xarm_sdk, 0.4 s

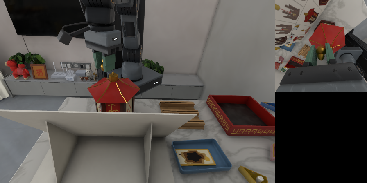R 372 -372 280, 0 -1 -100, -98 -19 0, 27. Base. Camera 744 -574 462, -61 56 -56, 66 75 4
arm.set_servo_cartesian([371.7, -371.7, 279.8, -179.9, -0.4, -78.8])
arm.set_gripper_position(242)
base.move(0.0, 0.0, 0.0)

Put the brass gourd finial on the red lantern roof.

arm.set_servo_cartesian([336.0, -322.7, 258.4, -180.2, -0.1, -63.3])
arm.set_gripper_position(164)
